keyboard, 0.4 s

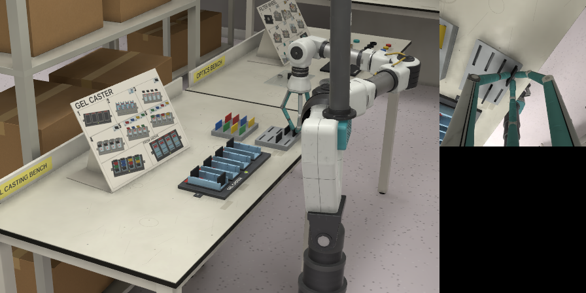R 291 1010 2425, 0 100 0, 89 0 -45, 11, tips 0 -12 199, 10 6 200, -10 6 199. Base. Camera 1953, 1 41 91, 100 -1 0

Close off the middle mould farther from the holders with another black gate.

> x7 thumb 0 -1 0 index -1 -1 -1 middle 4 -3 0
